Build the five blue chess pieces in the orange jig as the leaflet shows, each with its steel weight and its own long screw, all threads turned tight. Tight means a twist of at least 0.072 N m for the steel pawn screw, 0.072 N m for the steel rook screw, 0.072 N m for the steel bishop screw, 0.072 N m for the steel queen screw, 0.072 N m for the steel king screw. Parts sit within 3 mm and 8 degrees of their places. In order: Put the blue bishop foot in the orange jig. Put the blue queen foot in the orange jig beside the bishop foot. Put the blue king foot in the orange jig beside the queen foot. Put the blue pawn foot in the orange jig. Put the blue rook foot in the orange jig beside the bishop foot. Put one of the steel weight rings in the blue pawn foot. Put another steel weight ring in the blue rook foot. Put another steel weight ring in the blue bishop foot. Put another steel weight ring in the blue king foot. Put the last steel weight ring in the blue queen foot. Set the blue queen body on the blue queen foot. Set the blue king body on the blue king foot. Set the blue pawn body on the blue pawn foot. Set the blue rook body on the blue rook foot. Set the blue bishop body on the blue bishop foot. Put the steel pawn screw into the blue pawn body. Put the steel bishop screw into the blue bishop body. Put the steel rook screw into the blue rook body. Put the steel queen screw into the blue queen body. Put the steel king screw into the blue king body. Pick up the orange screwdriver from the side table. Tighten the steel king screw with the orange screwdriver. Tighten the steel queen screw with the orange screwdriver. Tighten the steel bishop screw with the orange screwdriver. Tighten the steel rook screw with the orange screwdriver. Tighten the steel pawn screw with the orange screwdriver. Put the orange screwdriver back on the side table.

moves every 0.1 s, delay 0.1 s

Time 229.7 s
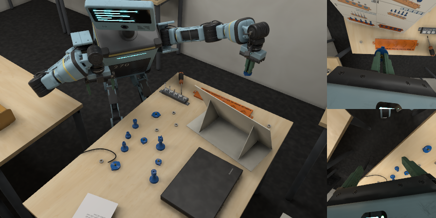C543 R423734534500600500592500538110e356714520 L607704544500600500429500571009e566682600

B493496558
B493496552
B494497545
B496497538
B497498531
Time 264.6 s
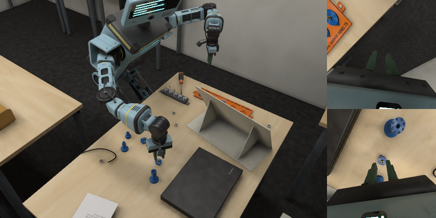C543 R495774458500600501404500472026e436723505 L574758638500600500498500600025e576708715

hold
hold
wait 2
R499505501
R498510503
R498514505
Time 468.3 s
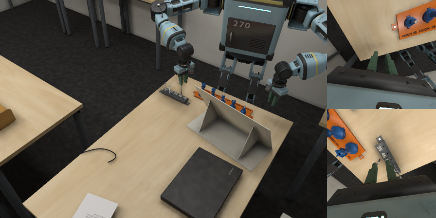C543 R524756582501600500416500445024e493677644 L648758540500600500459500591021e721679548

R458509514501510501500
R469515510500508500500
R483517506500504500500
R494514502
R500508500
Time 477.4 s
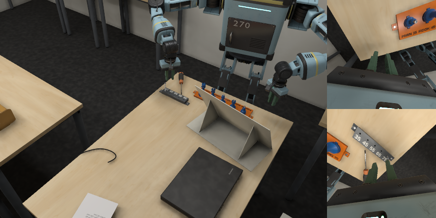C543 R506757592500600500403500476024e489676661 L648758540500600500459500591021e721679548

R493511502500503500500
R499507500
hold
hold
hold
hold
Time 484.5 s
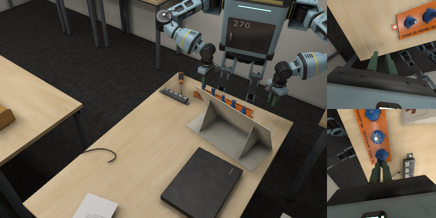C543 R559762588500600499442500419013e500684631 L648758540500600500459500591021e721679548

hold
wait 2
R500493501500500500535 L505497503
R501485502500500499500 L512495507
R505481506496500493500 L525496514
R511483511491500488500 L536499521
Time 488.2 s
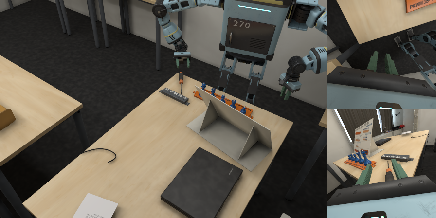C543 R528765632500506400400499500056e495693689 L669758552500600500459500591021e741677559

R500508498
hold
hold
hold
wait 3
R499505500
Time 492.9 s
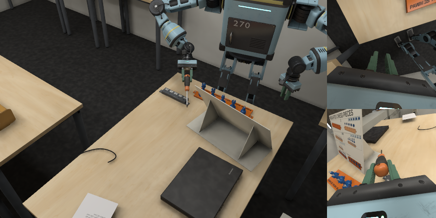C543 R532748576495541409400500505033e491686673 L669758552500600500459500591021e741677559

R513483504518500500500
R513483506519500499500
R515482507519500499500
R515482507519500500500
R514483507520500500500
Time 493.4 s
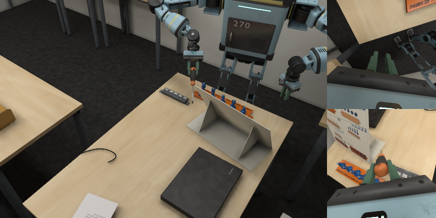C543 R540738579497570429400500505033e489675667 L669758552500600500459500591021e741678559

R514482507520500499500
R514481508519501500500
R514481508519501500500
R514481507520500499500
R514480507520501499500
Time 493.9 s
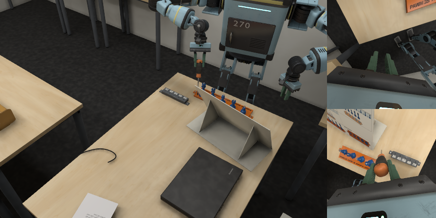C543 R549727583498591459400500505033e490664652 L669758552500600500459500591021e741678559

R514480507519501500500
R514480507519501500500e512478471
R513480507518501500500
R511484505514500500500
R508490503510500499500
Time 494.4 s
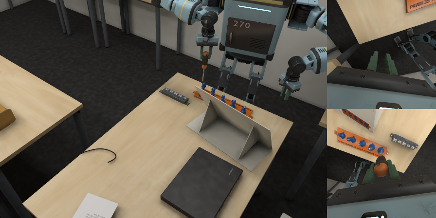C543 R557716587499600493400500505033e496652637 L669758552500600500459500591021e741677559

R504495502
hold
hold
R500500500501500500500
hold
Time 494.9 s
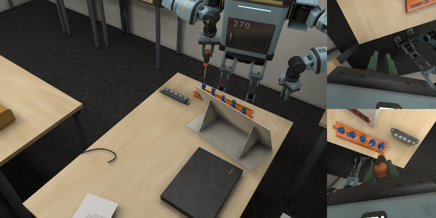C543 R558714588500600499400500505033e498651633 L669758552500600500459500591021e741678559

hold
hold
R501506501500501501500
R502511502
R502512501
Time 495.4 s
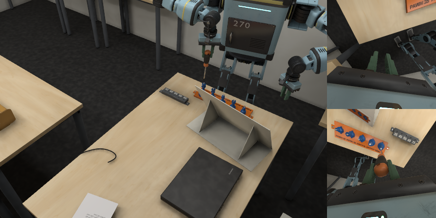C543 R559716588500600500400500506033e498651633 L669758552500600500459500591021e741677559

R501511500
R500510500
R500507500
R500505500 L500500500
R499503501500500500500
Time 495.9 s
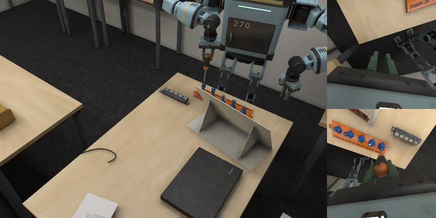C543 R559720588499600500400499506033e498654631 L669758552500600500459500591021e741677559

hold
hold
R499503499500524500500e501499499
R499504499500549500500
R499504499500557500500e500499499
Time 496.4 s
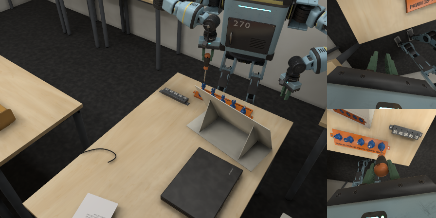C543 R559720588500600500405500530033e498653632 L669758552500600500459500591021e741677559

R499504500500557500500e501497499
R499504500500558500500
R499504500500558500500
R499504500500558500500e501500499
R499504500500554500500e501498499
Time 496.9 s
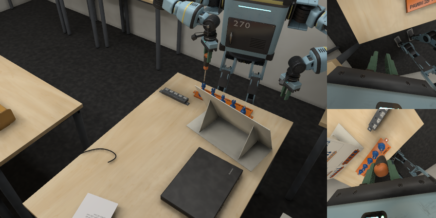C543 R559720588500600500483500599033e498653632 L669758552500600500459500591021e741677559

R500504500500533500500
R500504500500512501500
hold
hold
R499504500500522500500
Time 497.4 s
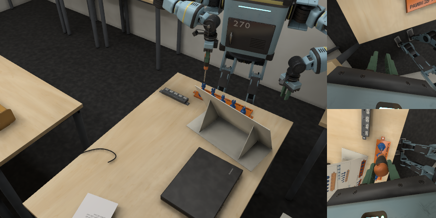C543 R559720588500600500523500597033e498652631 L669758552500600500459500591021e741678559

R499504499500545500500
R499504499500552500500e500499500
R499504500500552500500e500499500
R499504500499553500500e500499500
R499504500500553500500e500499500
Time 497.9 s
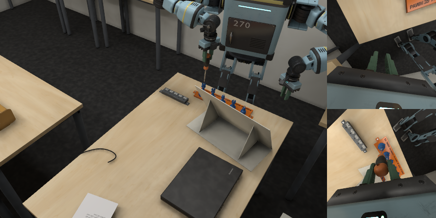C543 R559720588500600500587500549033e499651631 L669758552500600500459500591021e741677559

R499504500500553500500
R499504500500553500500
R499504500500553500500e500500499
R499504500499553500500e500498500
R500504500499553500500e500499500
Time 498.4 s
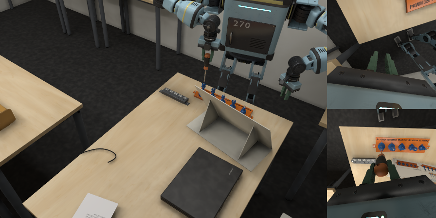C543 R559720588500600500588500452033e499651631 L669758552500600500459500591021e741677559

R499504500500553500500e500499500
R499504499500553499500e500499500
R499503500499549500500
R500499500
R500496499499499500500
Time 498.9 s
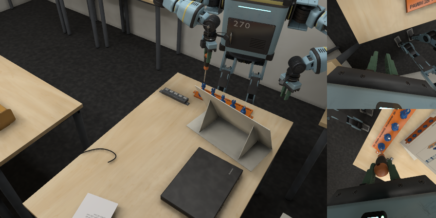C543 R559720588500600500516500401033e499649631 L669758552500600500459500591021e741678559

R500495499500473500500
R500498500500453500500
R500500500500445500500e501500500
R500500500500444501500
R500499500500444501500
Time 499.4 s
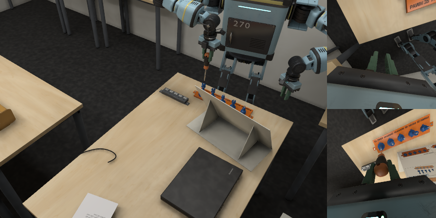C543 R559719588500600499576500435033e499650632 L669758552500600500459500591021e741678559

R500500501501444500500
R500500500501444500500e500501500
R500501500501444501500
R500500500500443501500
R501500500500443500500e499502500
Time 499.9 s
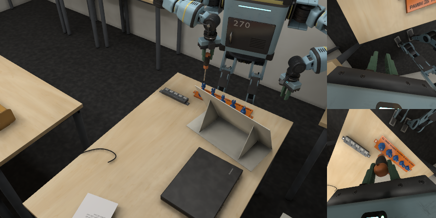C543 R559719588499600500593501536033e499651631 L669758552500600500459500591021e741677559

R500499500500444500500
R500500500500444500500
R500500500500443500500e501500500
R500500501500443501500
R500500500500444501500
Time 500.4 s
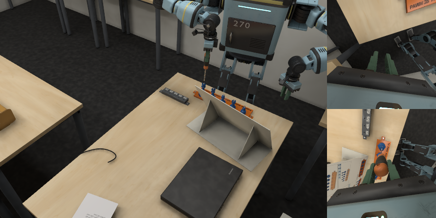C543 R559719588500600500512501599033e498652632 L669758552500600500459500591021e741677559

R500501500501444501500
R500500500500444500500e500501500
R500499500500443500500
R499499500500443500500
R500500500500444500500e499502501
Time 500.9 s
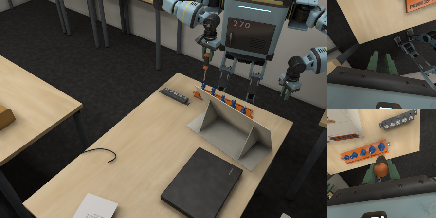C543 R559719588500600500418500557033e498654632 L669758552500600500459500591021e741678559

R500501500500444500500
R500500500500447501500e501500499
R500500500500465501500
R500501500500486500500
R500505500
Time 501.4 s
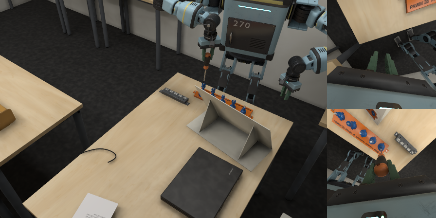C543 R559719588499600500403499476033e498654632 L669758552500600500459500591021e741677559

R500507500500499500500
hold
hold
hold
hold
R499495500
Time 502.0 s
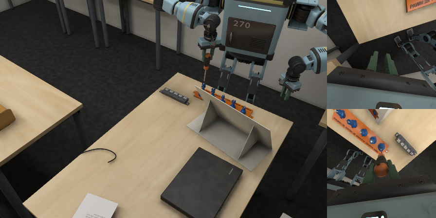C543 R559720588499600499403499474033e498655631 L669758552500600500459500591021e741677559

R499486500
R500487500
hold
R500499500
hold
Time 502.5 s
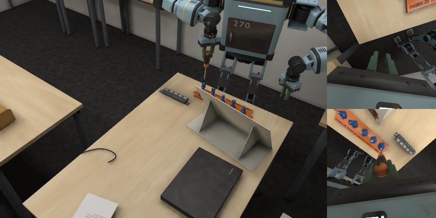C543 R559716588499600500403499474033e498653632 L669758552500600500459500591021e741677559

hold
hold
hold
R501505500
R502510500501500499500
R502509500
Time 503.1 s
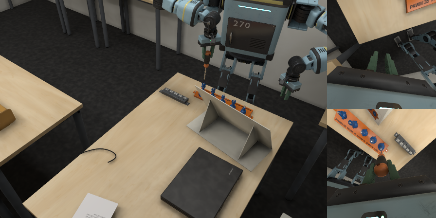C543 R559717588499600500403499474033e498653632 L669758552500600500459500591021e741677559

R500507500
R500506500
R500506501
R500506500
hold
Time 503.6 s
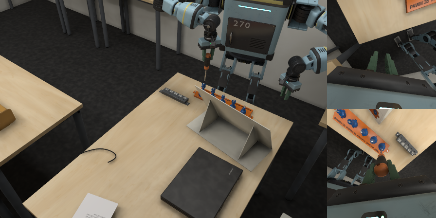C543 R559720588500600500403500474033e498655631 L669758552500600500459500591021e741677559

hold
hold
R499500501
R499495501e500494502
R499495501
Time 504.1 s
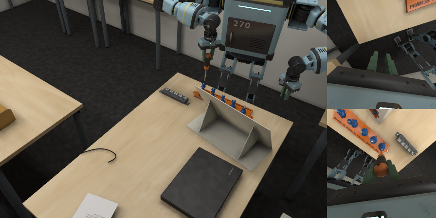C543 R559720588500600500403500474033e498655631 L669758552500600500459500591021e741678559

R499497502
R499502502
R499504500
R500506500
R501507500
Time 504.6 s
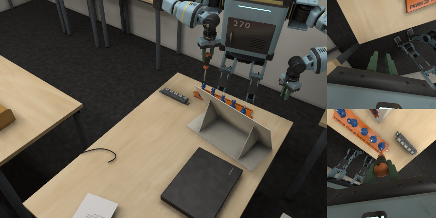C543 R559719589500600500403500474033e497654632 L669758552500600500459500591021e741677559

hold
hold
hold
R500503501500523500500
R500503501500546500500
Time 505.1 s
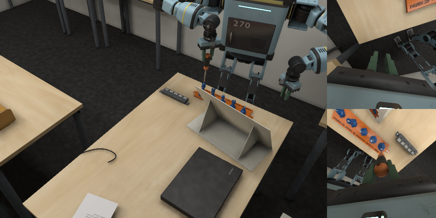C543 R559721589500600500403500474033e498655632 L669758552500600500459500591021e741677559

R500503501500555500500e501499499
R500503500501558499500
R500503500501559499500e501498499
R500503501501559500500
R501503501501558500500
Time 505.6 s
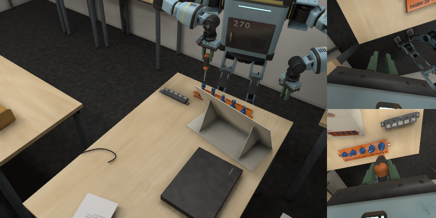C543 R559721588500600500426500568033e498654632 L669758552500600500459500591021e741677559

R500503501501558500500e501499499
R500503501501559500500
R500503501501559499500
R500503501501559499500e500499499
R500503501501559499500
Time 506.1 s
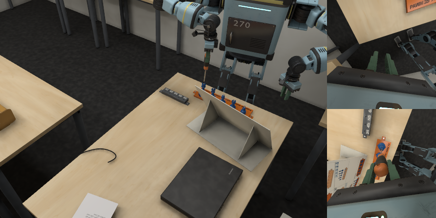C543 R559721588500600499527501596033e498654632 L669758552500600500459500591021e741677559

R500503501501558499500
R500503501501558499500e500500500
R499503501502558499500
R500503501502559499500e501498499
R500503501501559499500
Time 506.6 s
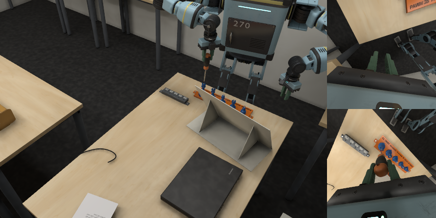C543 R559721588499600499598501519033e498653632 L669758552500600500459500591021e741678559

R500503501501559499500
R500503501501558499500e500499500
R500503501501558499500
R500503501500559499500
R500503501500556499500e500498501
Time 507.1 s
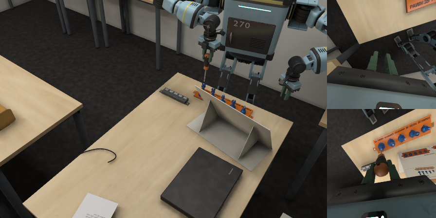C543 R559721588500600500561500420033e498652631 L669758552500600500459500591021e741678559

R499499501501532499500
R499496501501503500500
R500495500500475500500
R501497500500455500500
R500500500500446500500e501501499
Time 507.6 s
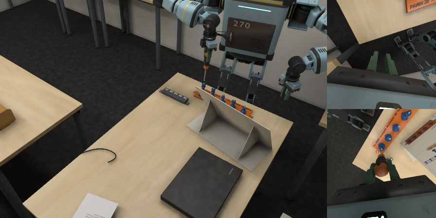C543 R559719589500600500532500405033e498651632 L669758552500600500459500591021e741677559

R500500499500444500500
R500499499500444500500
R500500500500444500500
R500500500500443500500e500501500
R501500500500443500500
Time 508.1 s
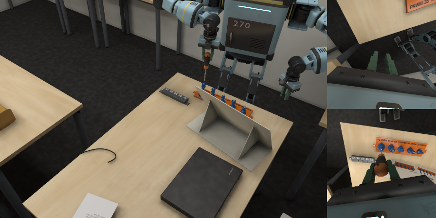C543 R559719588500600500598500481033e498653632 L669758552500600500459500591021e741677559

R501500500500444500500
R500501501500444500500e500501500
R500499500500443500500
R500499500500443500500
R500500500499444500500e500501500
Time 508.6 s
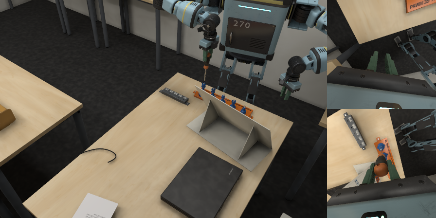C543 R559719589500600501563499578033e498653632 L669758552500600500459500591021e741677559

R500500500499444500500
R500500501500443500500
R500500501500444500500e500501500
R500500500500444500500
R500500500500443500500
